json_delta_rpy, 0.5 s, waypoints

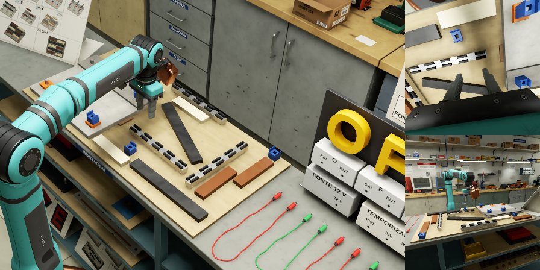R 552 189 985, -1 1 -100, -8 100 1, 45. Camera -250 -962 2119, 51 55 -66, 77 -64 5

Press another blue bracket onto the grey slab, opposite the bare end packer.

{"arm": {"position": {"x": 136.5, "y": -166.4, "z": -0.9}, "rotation": {"roll": -0.4, "pitch": -0.5, "yaw": 0.5}}}
